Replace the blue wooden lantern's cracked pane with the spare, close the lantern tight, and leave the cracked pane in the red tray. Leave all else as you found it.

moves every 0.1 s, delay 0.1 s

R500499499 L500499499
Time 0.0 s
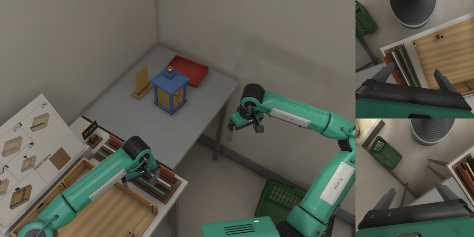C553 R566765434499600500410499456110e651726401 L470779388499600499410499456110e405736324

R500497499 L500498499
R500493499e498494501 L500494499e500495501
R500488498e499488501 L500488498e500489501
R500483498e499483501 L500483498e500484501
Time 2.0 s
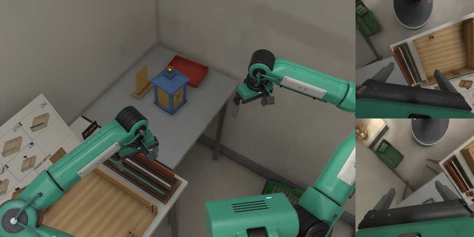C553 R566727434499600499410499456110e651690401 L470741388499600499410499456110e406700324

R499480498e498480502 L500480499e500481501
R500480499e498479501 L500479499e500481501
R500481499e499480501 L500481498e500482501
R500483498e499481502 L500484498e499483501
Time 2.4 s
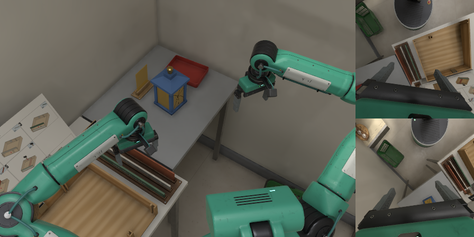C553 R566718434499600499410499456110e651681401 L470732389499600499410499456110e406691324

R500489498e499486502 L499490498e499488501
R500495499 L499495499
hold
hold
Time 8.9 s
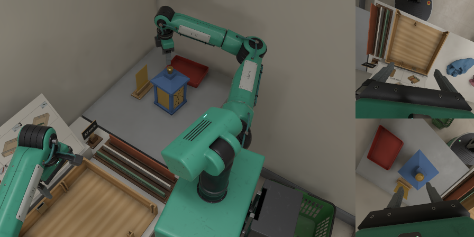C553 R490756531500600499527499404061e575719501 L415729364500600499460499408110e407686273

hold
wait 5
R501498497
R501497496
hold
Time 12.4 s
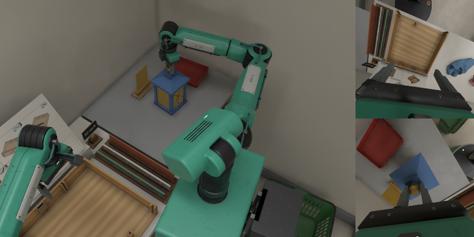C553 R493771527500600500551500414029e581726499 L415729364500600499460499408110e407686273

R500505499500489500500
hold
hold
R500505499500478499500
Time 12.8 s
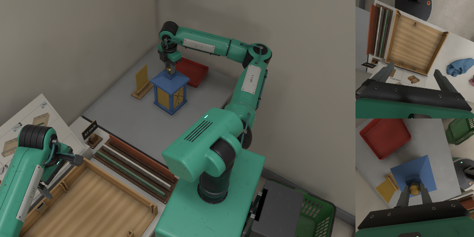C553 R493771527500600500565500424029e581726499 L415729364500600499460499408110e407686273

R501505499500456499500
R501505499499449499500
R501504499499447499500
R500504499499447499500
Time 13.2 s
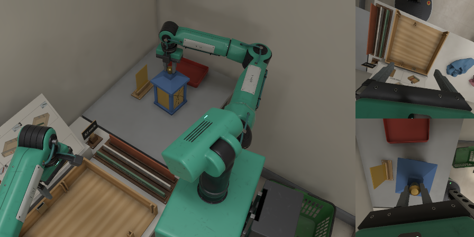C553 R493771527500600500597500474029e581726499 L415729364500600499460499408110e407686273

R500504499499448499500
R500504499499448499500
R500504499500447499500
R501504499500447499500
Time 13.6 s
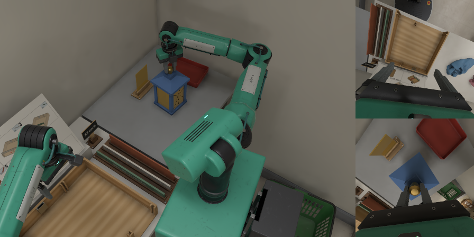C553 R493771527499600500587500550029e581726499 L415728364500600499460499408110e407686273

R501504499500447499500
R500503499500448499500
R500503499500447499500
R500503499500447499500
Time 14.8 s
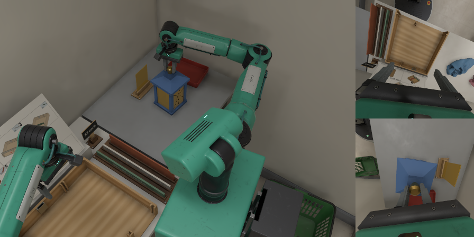C553 R493771527499600500404499527029e582726499 L415728364500600499460499408110e407686273

R501502499500448499500
R501502499500448499500
R501502499500447499500
R500502499501447499500
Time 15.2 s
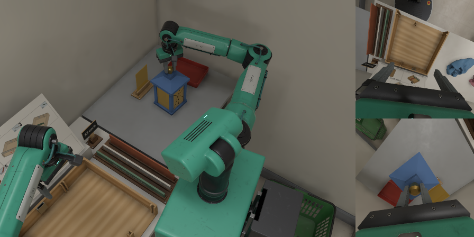C553 R493771527499600500413499451029e582726499 L415728364500600499460499408110e407686273

R500502499501451499500
R500502499501469499500
R501502499501488499500
hold
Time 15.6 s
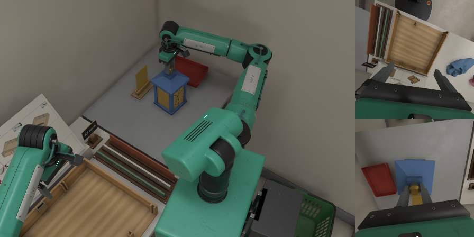C553 R493771527499600500452499412029e582726499 L415728364500600499460499408110e407686273

hold
R501502499500500499512
hold
hold
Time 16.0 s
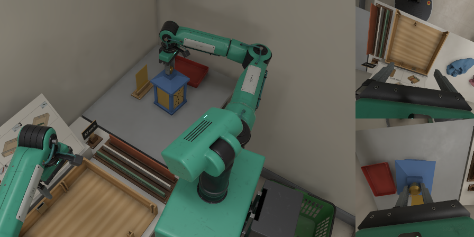C553 R494771527499600499453499412041e582726499 L415729364500600499460499408110e407686273

hold
R500498498501504500500
R500498498501523500500
R500498498501543500500
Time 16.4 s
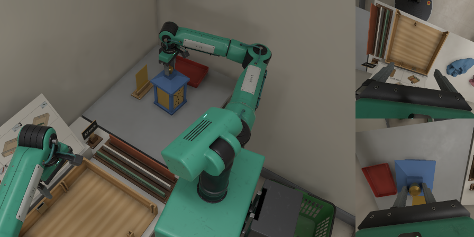C553 R493772527500600500447500415041e582726499 L415728364500600499460499408110e407686273

R501498499500552500500
R501499499500554501500
R501499498501555501500
R501498498501555500500
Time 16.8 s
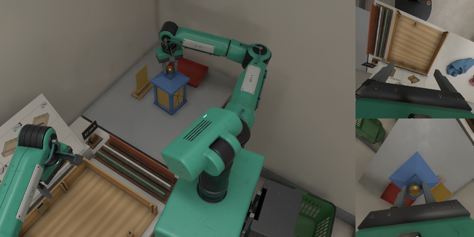C553 R493772527500600500403500477041e581726499 L415728364500600499460499408110e407686273

R500498498500555501500
R500499499500555501500
R501499499500555500500
R501498499501555500500
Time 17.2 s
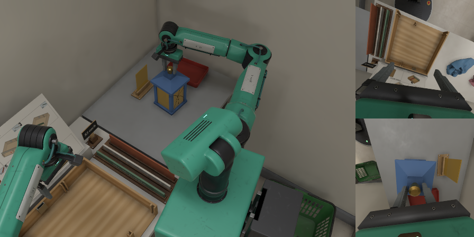C553 R493771527500600500423500564041e581726499 L415729364500600499460499408110e407686273

R500498498501554500500
R500498498501554501500
R501499499501554501500
R501499499500555501500
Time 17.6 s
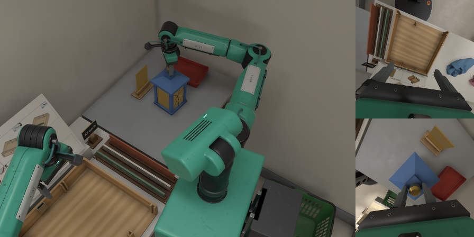C553 R493771527500600500484500599041e581727499 L415729364500600499460499408110e407686273

R500498499500555501500
R500498498501555500500
R501499498501554500500
R501498499501555500500
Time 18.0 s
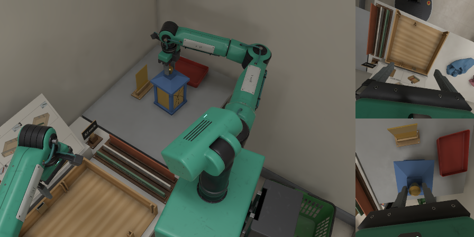C553 R493771527500600500562500579041e581727499 L415729364500600499460499408110e407686273

R501498499500554500500
R500498498500554501500
R500499498501555501500
R501499499501555500500
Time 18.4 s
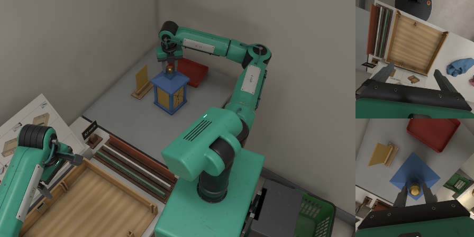C553 R493771527500600500600500498041e582727499 L415729364500600499460499408110e407686273

R501498499500555500500
R500498499500555501500
R500499498501554500500
R501499498501555500500
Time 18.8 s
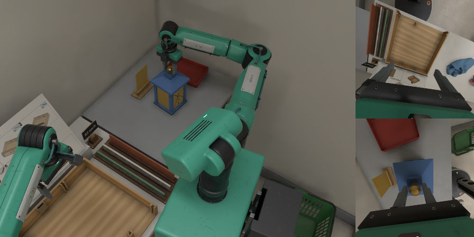C553 R493771527500600500574500433041e581727499 L415729364500600499460499408110e407686273

R501498498500555501500
R501498499500551501500
R500498499500532500500
hold
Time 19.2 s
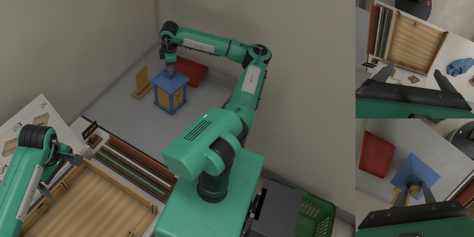C553 R494771527500600500507500400041e582727499 L415728364500600499460499408110e407686273

hold
R501499499500500500500
R501499499500500500460
hold
hold
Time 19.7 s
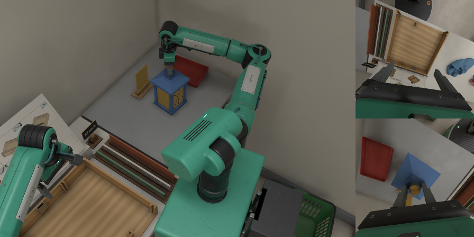C553 R493771527500600500503500400037e581727499 L415729364500600499460499408110e407686273

hold
R501499498500488500500
R501499498500466500500
R501499498500450500500
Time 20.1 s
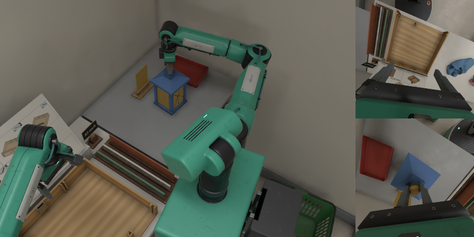C553 R493771527500600500510500401029e581727499 L415729364500600499460499408110e407686273

R501499498500446500500
R501499498500445500500
R501499499500445499500
R501499499500445499500
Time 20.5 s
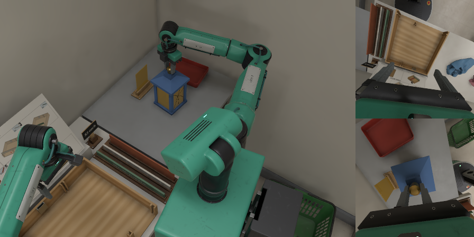C553 R493771527500600500577501436029e582727499 L415729364500600499460499408110e407686273

R501499499500446499500
R500499499500445499500
R501499499500445499500
R501500499500446499500
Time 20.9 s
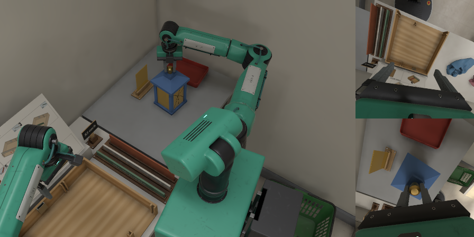C553 R494771527499600501599501513029e582727499 L415728364500600499460499408110e407686273

R500500499500446498500
R500500499500445498500
R500500499500445499500
R500500498500445499500
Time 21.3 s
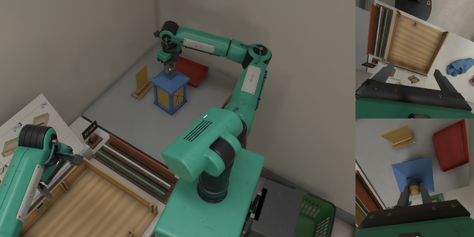C553 R494770527499600500558500581029e582727499 L415728364500600499460499408110e407686273

R500500498500446499500
R500500498500446499500
R500500498500445499500
R500500498500445499500
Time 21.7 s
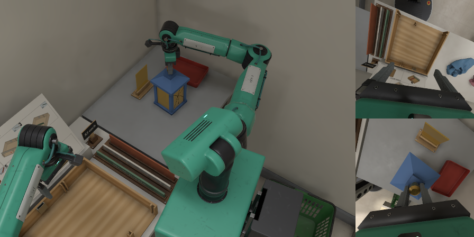C553 R494770527500600500480500598029e581727499 L415729364500600499460499408110e407686273

R500500498500445499500
R500500498500445499500
R500500498500446499500
R501501498499445499500
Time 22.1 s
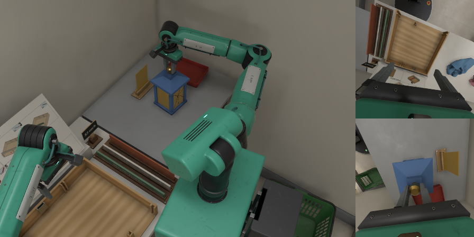C553 R493770527500600501415499552029e581727499 L415729364500600499460499408110e407686273

R501501498499445499500
R500501498500445499500e497500502
R500501498500446499500
R501501498500446499500
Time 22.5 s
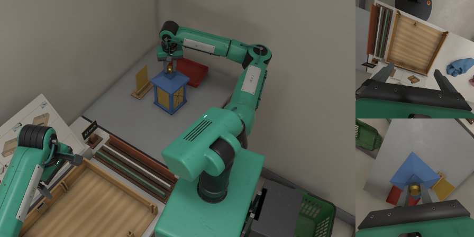C553 R493770527499600501404499472029e582727499 L415728364500600499460499408110e407686273

R501501498500446498500
R501501498500458498500
R501501498500479499500
hold
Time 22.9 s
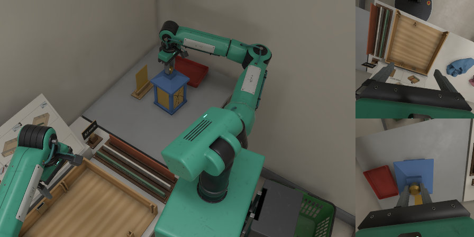C553 R493770527499600500448500414029e582727499 L415729364500600499460499408110e407685273

R501501498500499499500
hold
hold
R501501498500501499512
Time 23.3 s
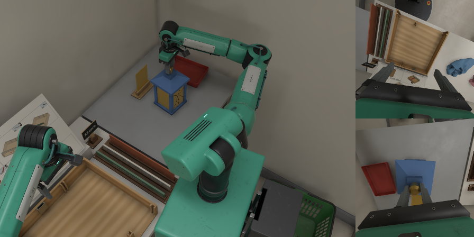C553 R493770527499600500453500412029e582727499 L415729364500600499460499408110e407685273

hold
hold
hold
R500498498501512500500
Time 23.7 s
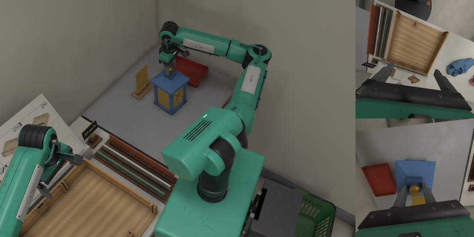C553 R494771527500600500452500412041e582727499 L415729364500600499460499408110e407685273

R500498499501534500500
R501498499500549500500
R501499499500554501500
R500499498501555501500
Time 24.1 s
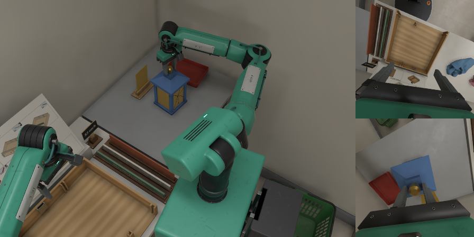C553 R494771527500600500420500440041e581727499 L415728364500600499460499408110e407685273

R500498498501555500500
R501498498500554500500
R501499499500554501500
R501499499501554501500
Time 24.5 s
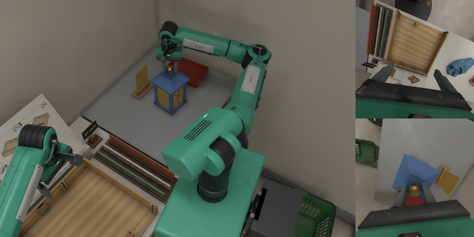C553 R493771527500600500402500519041e581727499 L415729364500600499460499408110e407685273

R501498499501555500500
R500498499501554500500
R500498498501554501500
R500499498500555501500
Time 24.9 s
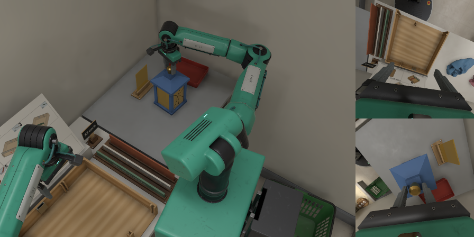C553 R494771527501600501446500584041e581727499 L415728364500600499460499408110e407685273

R501499499500555501500
R501498499501554500500
R501498499501554500500
R500499498501554501500
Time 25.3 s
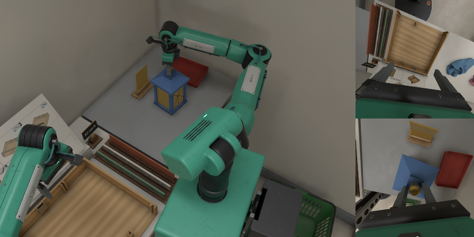C553 R494770527500600500526500597041e581727499 L415729364500600499460499408110e407685273

R500499498501554501500
R501498498500555500500
R501498499500554500500
R500498499501554500500
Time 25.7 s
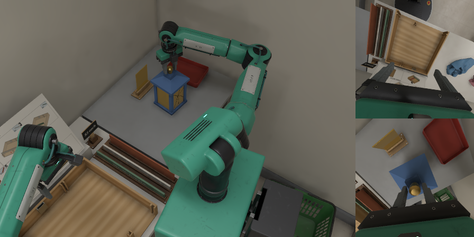C553 R494770527500600500592500538041e581727499 L415729364500600499460499408110e407685273

R500499499501555501500
R500499498500554501500
R501498498500555500500
R501498499501555500500
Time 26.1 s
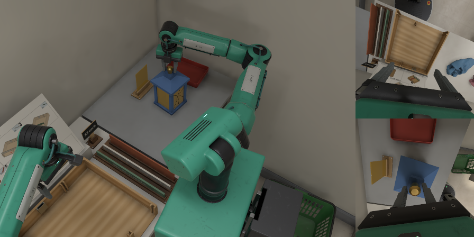C553 R493770527500600500595500468041e581727499 L415729364500600499460499408110e407685273

R501498499501555500500
R501498498500554501500
R500499498500554501500
R500499499500542500500
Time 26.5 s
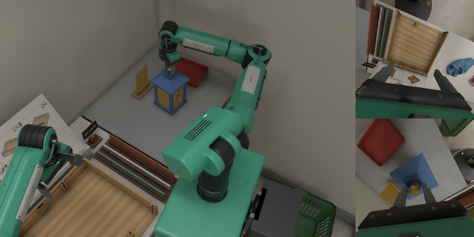C553 R494770527500600500540500409041e581727499 L415729364500600499460499408110e407685273

R500498499500520500500
hold
hold
R501499498501500500460
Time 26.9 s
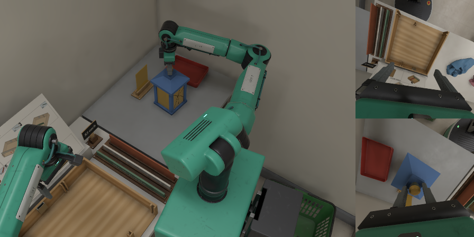C553 R493770527500600500503500400041e581727499 L415729364500600499460499408110e407685273

hold
hold
hold
R501499499500496500500
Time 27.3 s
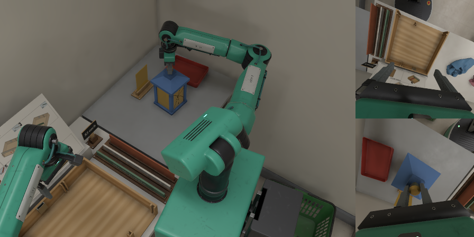C553 R493770527500600501502501400029e581727499 L415729364500600499460499408110e407685273

R501499499500477500500
R501499499499457500500
R501499499499447499500
R501499499500445499500
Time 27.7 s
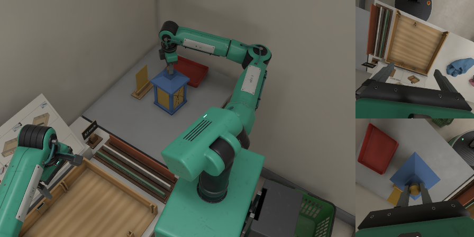C553 R493770527500600501535501406029e582727499 L415729364500600499460499408110e407685273

R500499498500445499500
R500499499500446499500
R500499499500446499500
R501499498500445499500
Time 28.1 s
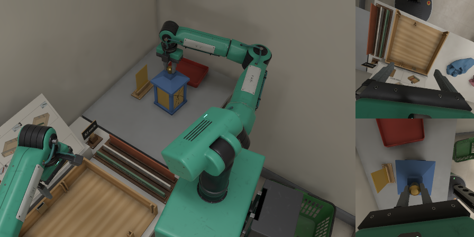C553 R493770527499600501593501462029e582727499 L415728364500600499460499408110e407685273

R501499498500445499500
R501499498500446498500
R500499498500446498500
R500499499500445499500
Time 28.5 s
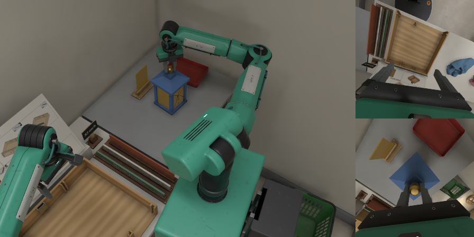C553 R494770527499600501591500542029e582727499 L415729364500600499460499408110e407685273

R501500499500445499500
R501500499500446499500
R500500498500446499500
R500500498500446499500
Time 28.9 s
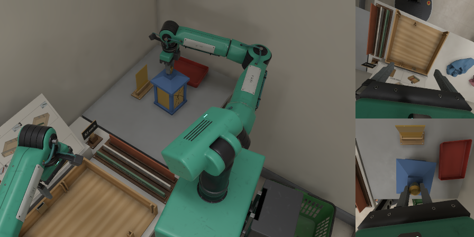C553 R494770527499600500531500595029e582727499 L415729364500600499460499408110e407685273

R500500498500445499500
R500500498500445499500
R500500498500445499500
R501500498500445499500
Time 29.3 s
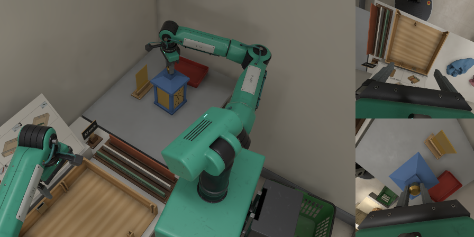C553 R493770527500600501451499587029e581727499 L415729364500600499460499408110e407685273

R501500498500446499500
R501500498500445499500
R501500498500445499500
R500500498500446499500
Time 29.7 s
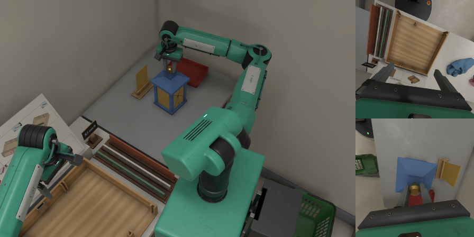C553 R493770527499600501401499514029e582727499 L415729364500600499460499408110e407685273

R500501498500445499500
R501501498500446499500
R501501498500446499500
R501501498500449498500
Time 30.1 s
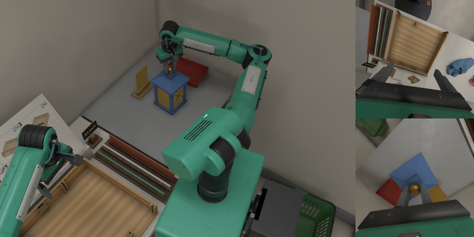C553 R493770527499600501416499445029e582727499 L415728364500600499460499408110e407685273

R501501498500468498500
R501501498500489499500
hold
hold
